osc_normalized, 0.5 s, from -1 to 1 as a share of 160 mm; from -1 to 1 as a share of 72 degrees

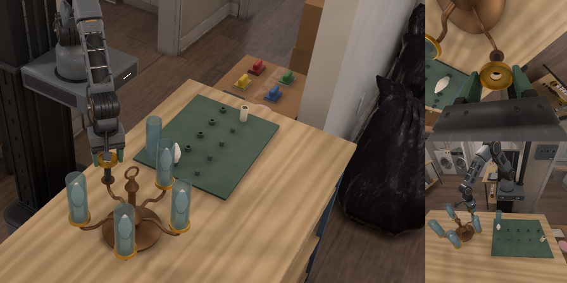R 425 -306 172, 1 0 -100, -65 -76 0, 60. Base. Camera 1191 -1239 1259, -33 69 -64, 87 49 9

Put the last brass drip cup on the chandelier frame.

[-0.001, -0.008, -0.079, 0.000, 0.000, 0.000, -0.13, 0.000, 0.000, 0.000]
